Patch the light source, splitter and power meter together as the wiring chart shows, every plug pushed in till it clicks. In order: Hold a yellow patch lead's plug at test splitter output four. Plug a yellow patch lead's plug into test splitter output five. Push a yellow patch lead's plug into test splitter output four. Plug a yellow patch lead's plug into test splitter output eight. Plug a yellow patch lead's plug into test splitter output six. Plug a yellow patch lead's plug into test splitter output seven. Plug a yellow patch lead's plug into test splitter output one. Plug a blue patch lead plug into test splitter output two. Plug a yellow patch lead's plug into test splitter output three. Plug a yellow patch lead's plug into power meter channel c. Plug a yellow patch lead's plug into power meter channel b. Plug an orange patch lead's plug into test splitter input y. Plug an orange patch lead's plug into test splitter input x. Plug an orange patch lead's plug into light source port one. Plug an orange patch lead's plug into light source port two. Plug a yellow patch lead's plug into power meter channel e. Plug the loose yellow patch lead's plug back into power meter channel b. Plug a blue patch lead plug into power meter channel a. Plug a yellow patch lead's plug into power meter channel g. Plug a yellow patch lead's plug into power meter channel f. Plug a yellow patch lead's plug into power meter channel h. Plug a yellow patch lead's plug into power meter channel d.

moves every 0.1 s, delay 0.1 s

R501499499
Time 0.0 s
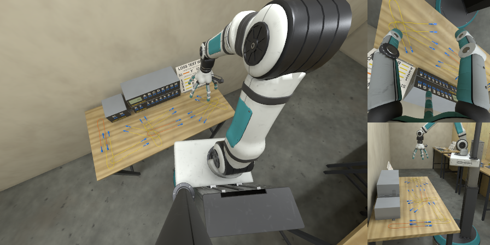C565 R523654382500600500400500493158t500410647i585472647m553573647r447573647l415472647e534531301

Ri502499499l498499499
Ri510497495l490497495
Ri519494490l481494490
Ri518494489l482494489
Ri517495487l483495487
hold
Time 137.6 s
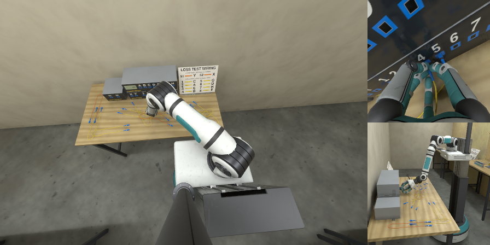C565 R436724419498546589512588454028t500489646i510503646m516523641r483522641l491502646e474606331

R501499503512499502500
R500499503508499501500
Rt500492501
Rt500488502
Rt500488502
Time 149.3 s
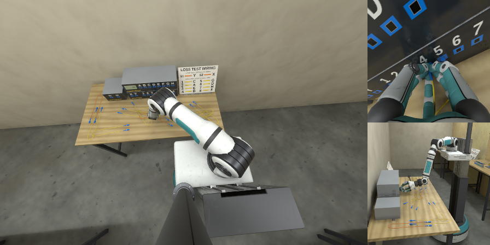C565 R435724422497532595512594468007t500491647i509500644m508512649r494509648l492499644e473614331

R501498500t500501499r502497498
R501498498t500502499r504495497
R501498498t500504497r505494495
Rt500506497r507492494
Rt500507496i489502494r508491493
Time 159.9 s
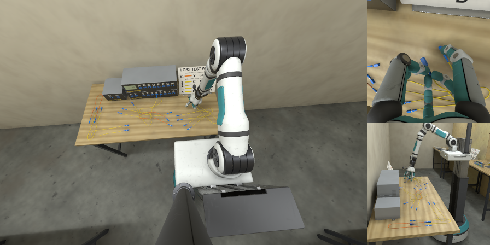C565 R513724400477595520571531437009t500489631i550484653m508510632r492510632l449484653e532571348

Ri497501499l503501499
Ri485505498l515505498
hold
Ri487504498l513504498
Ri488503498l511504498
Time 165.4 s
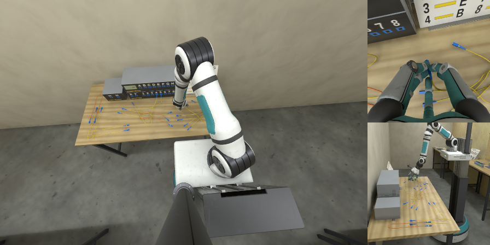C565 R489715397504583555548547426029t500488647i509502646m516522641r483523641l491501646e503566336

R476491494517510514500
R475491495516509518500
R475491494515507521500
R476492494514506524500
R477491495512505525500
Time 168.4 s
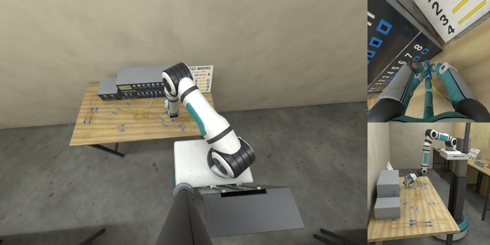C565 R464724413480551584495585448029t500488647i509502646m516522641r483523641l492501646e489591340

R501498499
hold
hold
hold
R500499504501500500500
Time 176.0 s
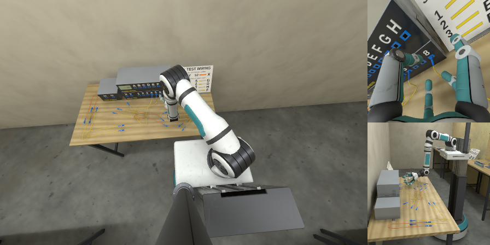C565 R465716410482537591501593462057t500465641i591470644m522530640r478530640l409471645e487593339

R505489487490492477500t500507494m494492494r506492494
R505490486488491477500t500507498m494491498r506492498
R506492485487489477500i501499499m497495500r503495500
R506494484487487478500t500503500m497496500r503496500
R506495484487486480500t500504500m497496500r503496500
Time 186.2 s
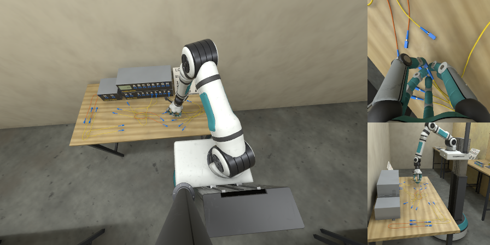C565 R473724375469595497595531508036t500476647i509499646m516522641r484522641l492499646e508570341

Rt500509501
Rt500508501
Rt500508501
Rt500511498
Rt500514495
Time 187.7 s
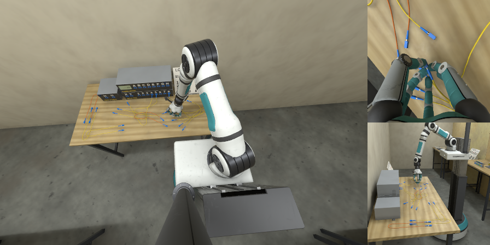C565 R473724375469595497595531508035t500478646i508499646m516522641r484522641l491499646e508570341

hold
Rt500504499
R500498501501501500500t500507499
R496493506502505499500t500509498
R491488511504511498500t500510498
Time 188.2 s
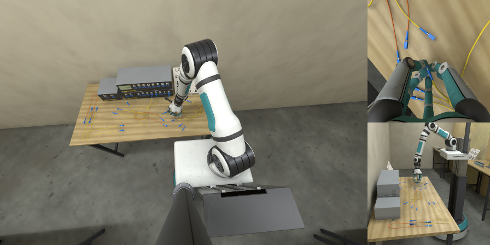C565 R472724376470595498595530506031t500483647i509500646m516522641r484522641l491500646e508570341

R487486515505519498500t500509497l512499494
R485488518506525498500t500507496i488498494l511498494
R484491520507527499500
R484495520507528500500
R484497521507528501500
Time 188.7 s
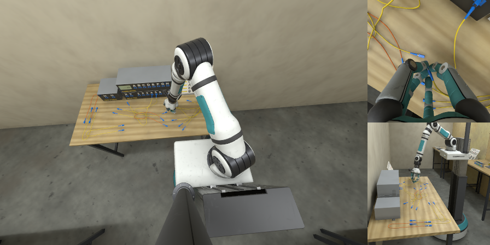C565 R465718387476595519591529471029t500486647i509502646m516522641r484521641l492502645e502566336

R484498520507527503500
R484498519508525505500
R485499518508523506500
R485499518509524508500
R485500519509525509500
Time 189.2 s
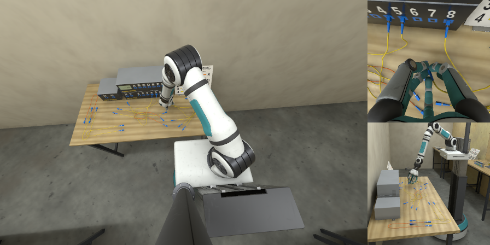C565 R456718399484590541565541436029t500487647i509501646m516522641r484521641l492502645e495570334

R485502519509525511500
R485503519509524512500
R486507518509523513500
R487511516509523514500
R488512514508517511500
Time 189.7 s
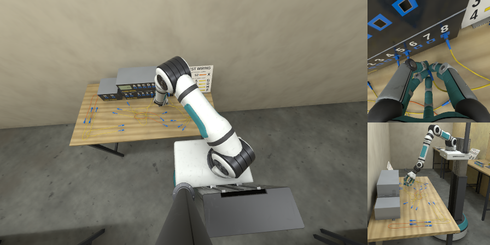C565 R448721410490578561521562424029t500487646i509501646m516522641r484521641l492502645e487580334

R490512512506510507500
R495508508503505504500
hold
hold
hold
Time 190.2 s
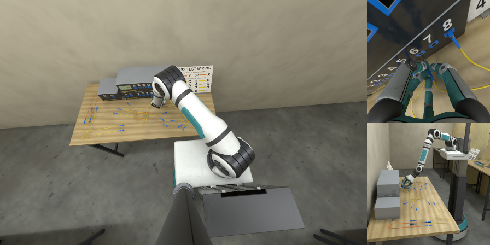C565 R444725415492573568504568427029t500487646i509501646m516522641r484521641l492502645e483590335

R501499502507501499500
R500499505513502497500
R499499506514502496500
R500498506513503497500
R501498504509502498500
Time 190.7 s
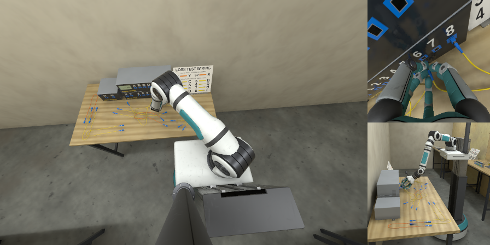C565 R444724418497561579506579439029t500487646i509501646m516522641r484521641l492502645e480595334

R500498504
R501498504
R501499504501500500500
R501499503505500501500
R501499502510500501500
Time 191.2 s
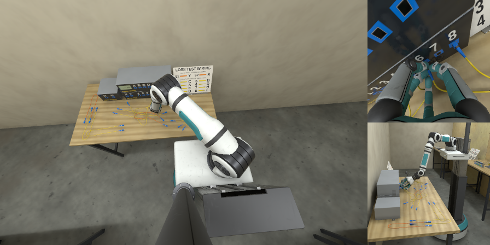C565 R444724420498556583506583445028t500487646i509502646m516522641r484521641l492502645e478598334

R500499502512499501500
R500499502513499501500t500494501
R500499503513499501500t500489502
R500499503512500501500t500486502
R500498503508500501500t500498500
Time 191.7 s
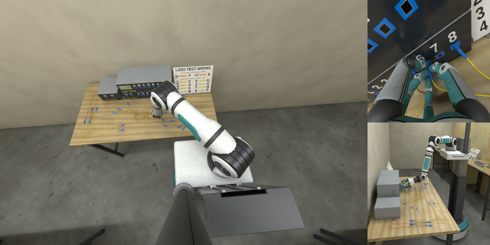C565 R444725421497537593506593463033t500480647i509502646m516521641r484521641l492503645e476607333

R500497502t500505499
Rt500508499
hold
Rt500508500m496495501r504495501
Rt500508500
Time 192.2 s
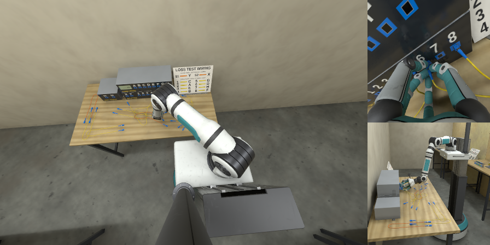C565 R444725421497533594505594467030t500485646i509502646m516521641r484521641l492503644e476610333

Rm496495501r504495501
Rt500506499m496495500r504495500
Rt500508498m496495500r504495500
Rt500510496m496495500r504495500
Rt500512494m496495500r504495500
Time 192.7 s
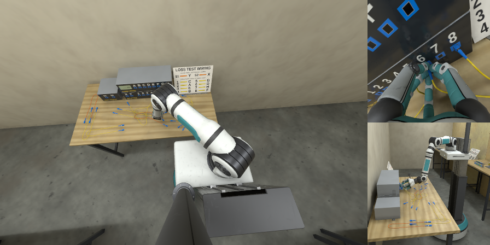C565 R444724421497533594505594467016t500490648i509502646m510515643r489515643l492503645e476610333

hold
hold
hold
R500498505
R499498507
R499498509
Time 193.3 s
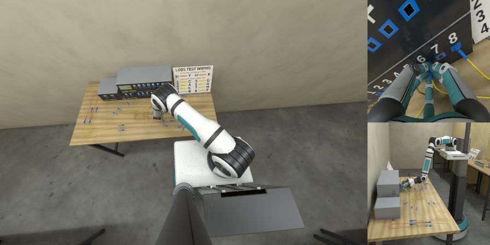C565 R444724422497533594505594468013t500491648i509503646m508515644r491515645l492503644e476610334

R499499510
hold
Rt500500499m498493500r502494500
Rt500499499
Rt500499498
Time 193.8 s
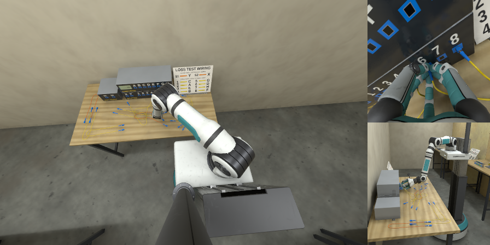C565 R444724423497533594505594468013t500491647i509503646m508515646r491515647l492503645e476611334

Rm498493500r502494500
Rt500503498
R500497503t500505498i487498494r502494499l510497495
R501497500
R501498498
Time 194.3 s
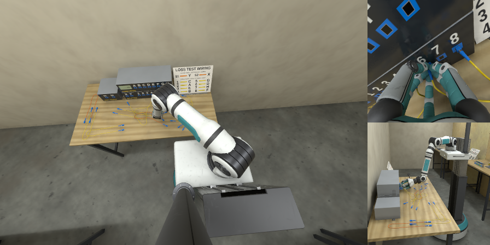C565 R444724423497533594505594467012t500490646i510502646m506513649r492514649l492502645e476611334

R501498496
hold
Rt500504499m498494498r504493497
Rt500507499r504493498
Rt500510498
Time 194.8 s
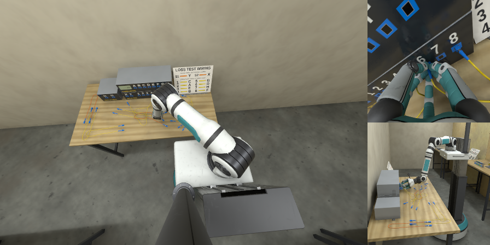C565 R444724421497533594505594468011t500489648i509500647m506512649r492513649l492501645e476611333

Rt500497499i506498501m505504500r496505500l494498501
Rt500492500r496505501
Ri506499501m505504500r496505500l493500500
Rt500491499i506498500m504505500r496505500l494499500
Rt500491499i506497500m504505500r496505500l494497500
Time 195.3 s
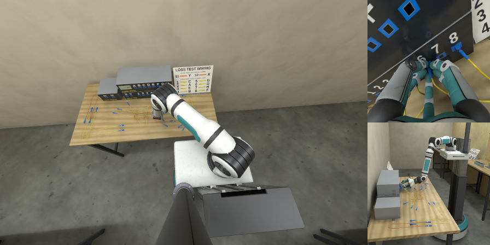C565 R444724421497533594505594468021t500484648i515498648m511515649r489517650l486499646e476610333

Rt500491499i506497500m504505500r496505500l494496500
Rt500495498i504498500m504505499r496505499l495497500
Rt500500499m504505499r496505499
Rt500506500m504505499r496505499
Rt500507502m504505499r496505499
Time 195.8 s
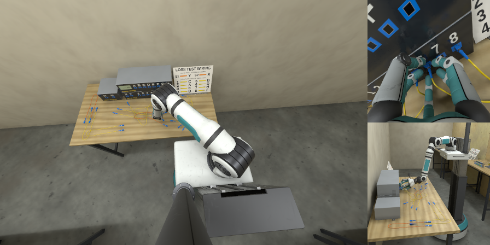C565 R444724421497533594505594468038t500477645i521495647m516522647r483524648l479495646e476610333

Rt500504502m504506499r496505499
Rt500501501i500499499m504507500r496505499l500499501
Rm504506500r497504499
Rt500499499
R501495494t500499500
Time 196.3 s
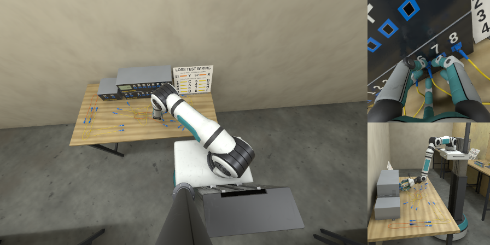C565 R444724421497533594505594468046t500482647i521494646m522530647r478530647l478494646e476610333

R502489484
R502483476i500499500l500499500
R503481473t500501500
R503485478
R502492490
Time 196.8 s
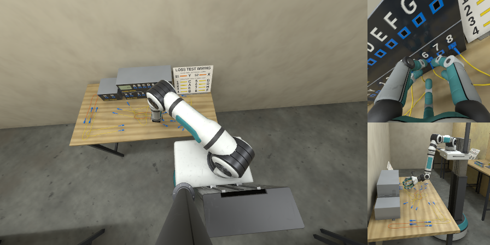C565 R444718411496533594505594468048t500481647i521493646m523532646r477531647l478493647e473602330

hold
hold
R501499499
R504495495499502500500t500481498i555482504m501501496r499502496l446482504
R509489489497505501500t500481492i592470483m499499492r501499492l409470482
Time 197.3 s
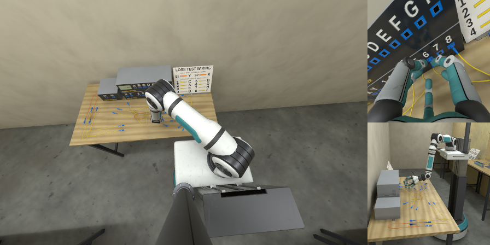C565 R445717410497533594505594467049t500481647i523493647m523532646r477531646l476493647e473600328

R513486484495510505500t500489488m497496489r503496489l420474478
R515486482493517510500t500500488m495494490r504493490
R516489481492523513500t500506493m494492494r505492494
R516492481492525514500t500507497m494492497r506492497
R516495481492525515500r504495499
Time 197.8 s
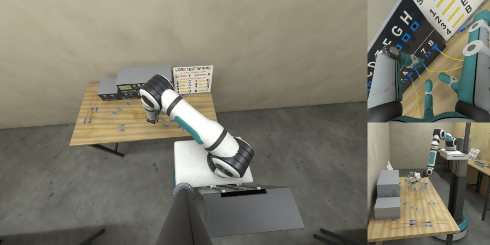C565 R452711401517544588480589459043t500470633i610464632m517524633r483523633l388464630e472589324

R515497482492524515500t500504500m497496500r504496500
R516498482492524515500t500503500m497496500r503496500
R516498483493525515500t500504500
R515498484493525515500t500504500
R514499484494525515500t500502499r501499499
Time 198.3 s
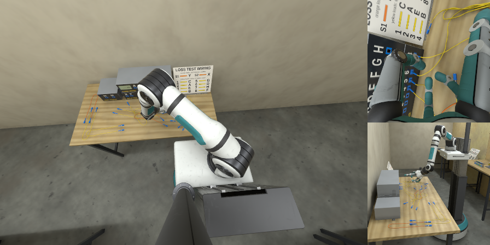C565 R461711391537563568439572467028t500477633i611464631m512517633r488517633l387464629e473581321

R514498484494525514500t500504498i500500499m498497498r502497498l503501503
R515498485494525514500t500502500i502499498m500499500r500499500l500499500
R515498486494526514500t500501499i502499498m499499499r501498499l501500501
R515499486495526514500t500500501i504499496m501501501r499501501l499500499
R514499486495526513500i502499498
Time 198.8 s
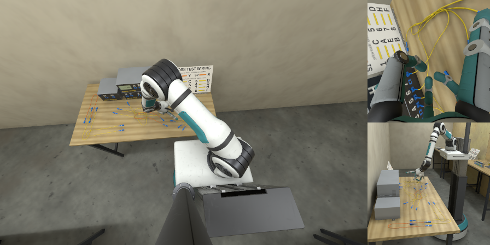C565 R468711382544580541413549497022t500480631i611464631m511515632r489515632l388463630e479573322

R514498485495526513500i502499498l499500499
R514498486495526512500
R514499486496526512500i501500499
R515500486496526511500
R515499486496527511500
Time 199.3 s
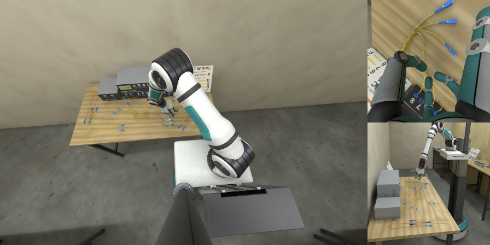C565 R475711374537592514412530538024t500480632i613463629m512516632r488516632l387464629e487567325

R514499486496527510500
R514498487496527510500
R514499486496527509500
R514499486497528508500
R514499486497528507500
